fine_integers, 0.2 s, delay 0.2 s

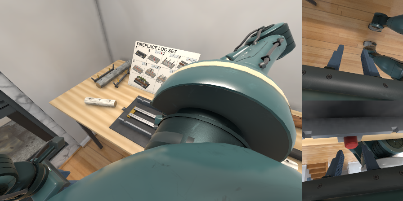R 115 -252 70, -20 61 -77, -95 -30 0, 42. L 329 6 91, 0 -18 -98, -100 -1 0, 40. Base. Head -59 46. Camera 71 -69 526, 36 -60 -72, -86 -51 0
11542,-25225,7039,-21256,15522,7658,4169,32933,603,9052,21405,-21205,1929,4040,0,0,0,-10300,8015

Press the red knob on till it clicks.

11473,-25177,7142,-21237,15522,7669,1169,32937,599,9041,21411,-21223,1914,4040,15,3,-2,-10275,8015
